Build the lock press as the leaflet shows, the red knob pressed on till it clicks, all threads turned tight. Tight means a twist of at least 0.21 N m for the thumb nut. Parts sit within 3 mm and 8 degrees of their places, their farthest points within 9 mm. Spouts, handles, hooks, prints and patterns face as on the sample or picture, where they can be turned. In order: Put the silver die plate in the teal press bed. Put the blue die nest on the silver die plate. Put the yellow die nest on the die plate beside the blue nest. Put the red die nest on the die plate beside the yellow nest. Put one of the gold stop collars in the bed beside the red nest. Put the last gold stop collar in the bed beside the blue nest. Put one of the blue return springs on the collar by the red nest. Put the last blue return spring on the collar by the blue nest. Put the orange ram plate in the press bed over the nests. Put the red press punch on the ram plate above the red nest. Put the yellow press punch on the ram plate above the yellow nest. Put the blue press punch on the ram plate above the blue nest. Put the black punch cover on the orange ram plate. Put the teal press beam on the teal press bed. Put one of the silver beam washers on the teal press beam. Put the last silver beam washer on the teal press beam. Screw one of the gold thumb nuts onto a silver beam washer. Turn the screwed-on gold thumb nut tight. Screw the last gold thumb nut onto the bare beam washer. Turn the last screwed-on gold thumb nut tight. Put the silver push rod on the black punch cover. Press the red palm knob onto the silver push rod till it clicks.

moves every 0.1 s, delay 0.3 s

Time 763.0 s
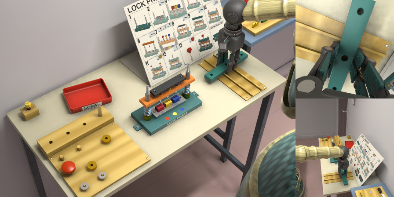C545 R574767567499600501433499574033e675669514

R499455498
R495448495
R490447491
R481451483
R474458476500501500500
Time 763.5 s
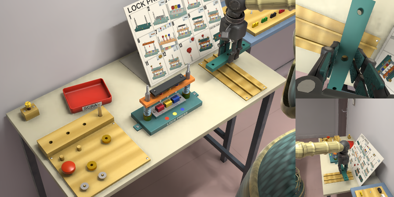C545 R573747566499600501433499574033e678664511

R467465470
R464472467500501500500e480484504
R463479465
R461482465499501500500
R461485464499502500500
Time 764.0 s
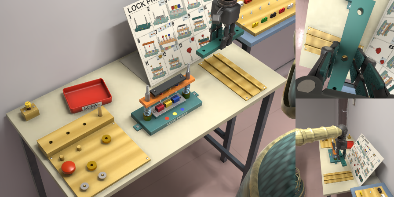C545 R559729553499600501434499575033e672654511

R460488463
R460491462500501500500
R460493463
R459495463500501501500
R460496463500502501500e464489503
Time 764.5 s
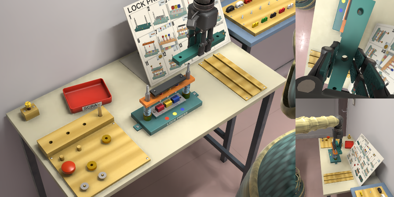C545 R538722533500600501436499577033e655644514

R466500468
R473506475
R484510486
R494511494
R499508498
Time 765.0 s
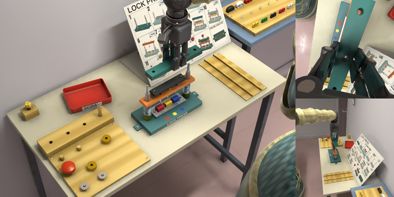C545 R518723515499600501438499578033e637638515

R500504499
hold
R500499500
hold
R500499500
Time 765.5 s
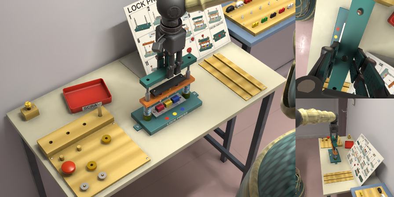C545 R517726514499600500438499578033e634639516

R500500499500501500500
R500502499
R500504500
R500506500500501500500
R500507500
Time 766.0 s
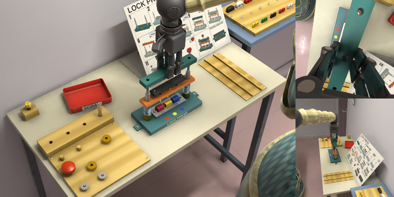C545 R517727514499600500438499579033e634639516

R500511500
R499515500
R499515500
R500512500
R500508500
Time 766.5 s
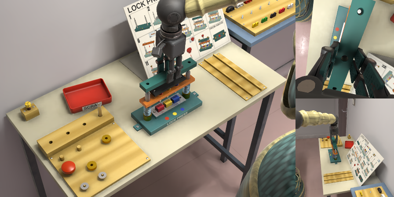C545 R517733514499600500439499579033e633642517

R500504499
hold
R500500499500500500500
hold
hold
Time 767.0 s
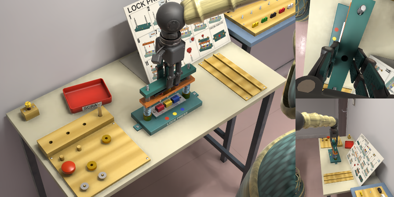C545 R517737514499600500439499579033e632643518

R499501500500500500510
R499501500500500500508
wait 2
R500496499
R500490499
R498480497500500500496
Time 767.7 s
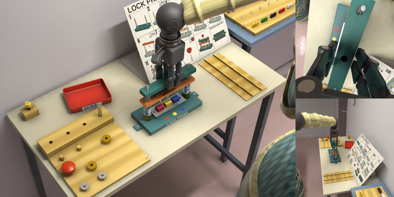C545 R517737514499600500439499579042e632643518

R494469493
R487469483
R478479472
R471491464
R469500460
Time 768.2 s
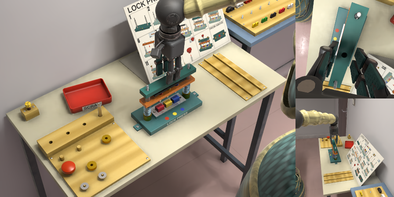C545 R514726510499600500439499579038e631638515

R468506458
R468509459
R468512459
R468514459
R470516460e457504494
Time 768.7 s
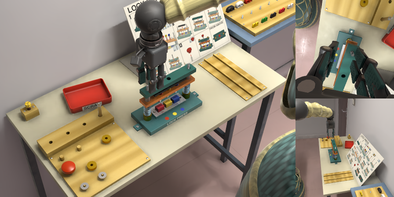C545 R500725491500600501439499579038e610632513

R470518461
R470521462500499501500
R471522463
R471522463
R471522463
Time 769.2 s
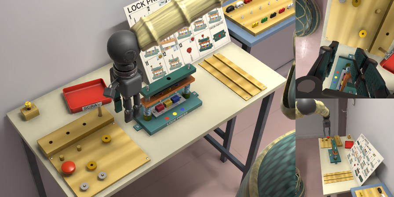C545 R481735467500600500438500579038e585633508

R471522463
R471522463
R471523462
R472524464
R478525471
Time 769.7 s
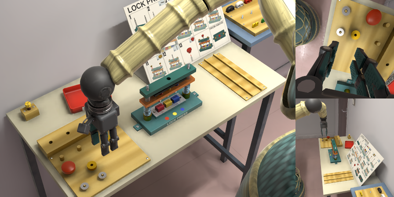C545 R465748447500600500438500579038e560638499

R486524482
R494520492
R499512498
R500505500
hold
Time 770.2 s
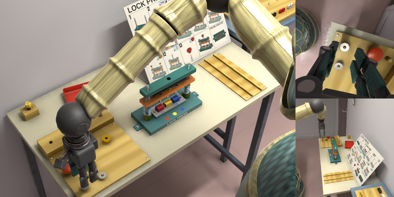C545 R455761434500600500438500579038e544646492

hold
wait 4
R501500500
hold
hold
hold
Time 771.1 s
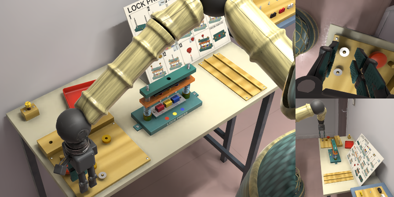C545 R455762434499600500438500579038e544646492

R500505500
R500510500
R500513499
R500511500
R500506500
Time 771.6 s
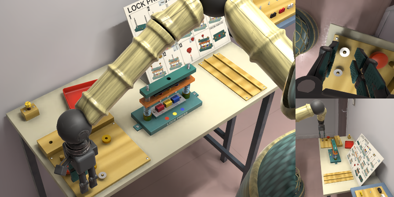C545 R455764434499600500438500579038e543648492

hold
hold
R500500500499500500477
hold
hold
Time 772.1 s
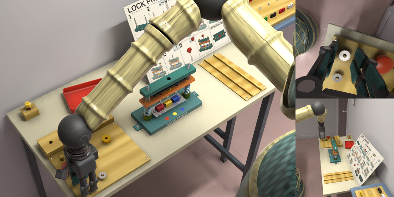C545 R455767433499600500438500579038e542649492

R500500499
R500496499
R500489500500500500494
R503479505
R509469514
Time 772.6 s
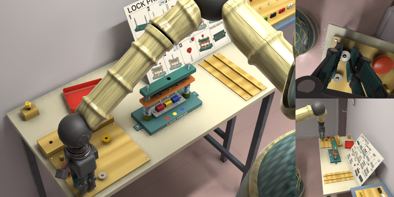C545 R455766433499600499438500579019e543650493

R517467525
R524471535
R528476540
R528477542
R528477541
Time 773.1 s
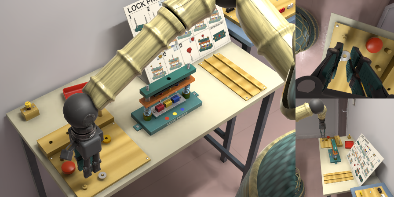C545 R462752444499600499438500579019e556641499

R528478541501500499500
R528478542
R528477542
R528476542
R529477542
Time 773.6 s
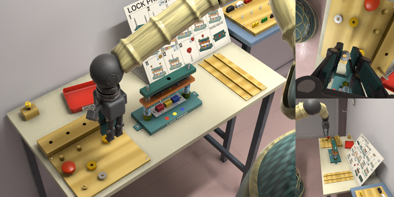C545 R478740467499600500438499578019e582636508

R529477542
R528477541
R525482538
R521488532
R515497523
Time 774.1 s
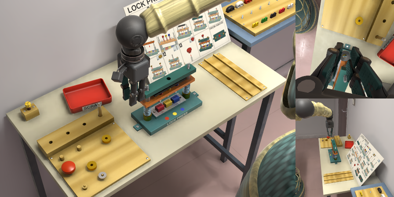C545 R493727490499600500438499578019e607634513

R508507512
R502511504
R500508500
R500503499
hold
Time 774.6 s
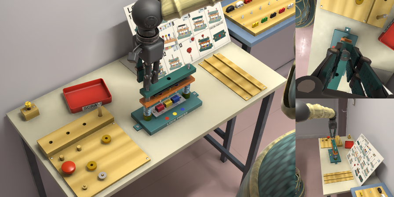C545 R500727501499600500438499579019e616636515

hold
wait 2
R499503500
R499507500
R499508499
R500508499
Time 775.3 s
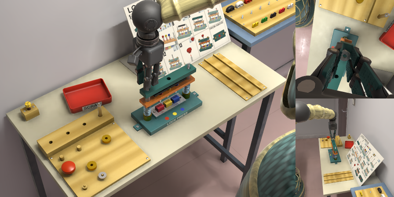C545 R500728501499600500438499579019e616636515

R500509500
R499510500
R499508499
R500505499
R500502500
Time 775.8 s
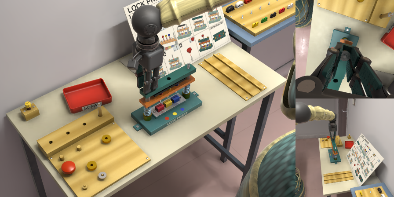C545 R500732501499600500438499579019e614638516

hold
hold
R500501500500500500513
hold
hold
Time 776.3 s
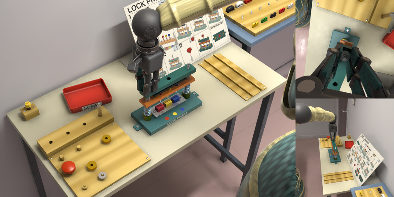C545 R500734501499600500438499579019e614639516

hold
R499498500
R499492500
R498483496
R495476490
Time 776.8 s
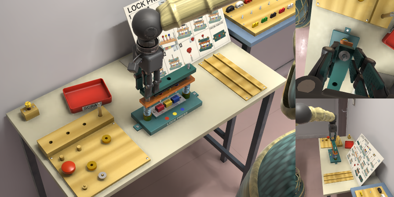C545 R500733501499600500438500579032e614639516

R489482481
R482498471
R478513464
R477520461
R477523459
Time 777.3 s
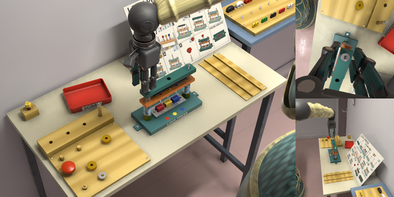C545 R496726493499600500438499579032e609634514

R477524458
R477524460
R477524460
R477524460
R477525459
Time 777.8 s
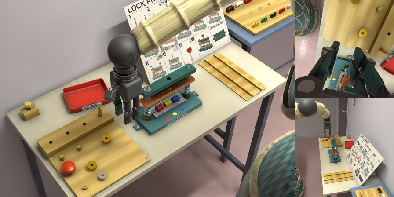C545 R483739471500600500438500579032e587635510

R477524460
R478525461
R482526468
R489526480
R495520491
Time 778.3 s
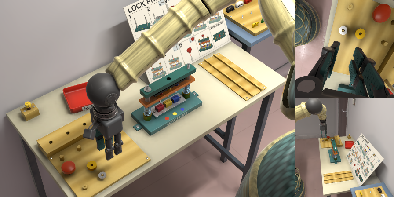C545 R469754447500600500438500579032e564640502

R498512498
R500505499
hold
R500500500
hold
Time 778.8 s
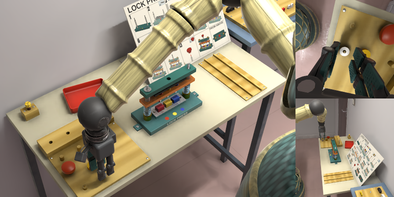C545 R467762443499600500438500579032e556645500

hold
R500505500
R500510500
R500512500
R500511500
R501507500
R501502500500499500500
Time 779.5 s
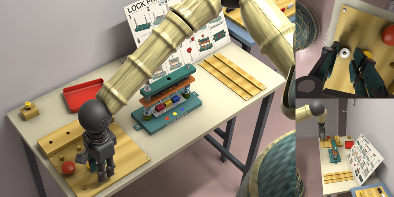C545 R467765443499600500438500579032e555647500

hold
R500500500500500500482
hold
hold
hold
